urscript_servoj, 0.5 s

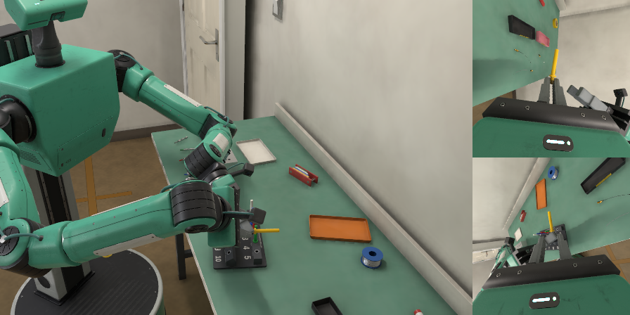R joints 75 32 -45 64 -81 88 9, 765 -201 251, 13 72 -68, 38 -67 -64, 26. L joints 68 4 -65 83 -161 57 123, 753 -161 202, 80 -46 -39, 21 -39 89, 7. Torso joints 563. Camera 1077 -870 857, -38 77 -51, 89 45 1
servoj([1.3083, 0.5557, -0.7869, 1.1166, -1.4105, 1.5294, 0.1594]) # right
rq_move(196) # right
servoj([1.1809, 0.0764, -1.1389, 1.4557, -2.8127, 0.9882, 2.1493]) # left
rq_move(239) # left
set_torso([0.563])

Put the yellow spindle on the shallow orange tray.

servoj([1.2926, 0.6904, -0.7386, 1.2632, -1.3395, 1.5928, 0.2169]) # right
servoj([1.2822, 0.2228, -1.1889, 1.4593, -2.4883, 1.0100, 1.8347]) # left
rq_move(255) # left
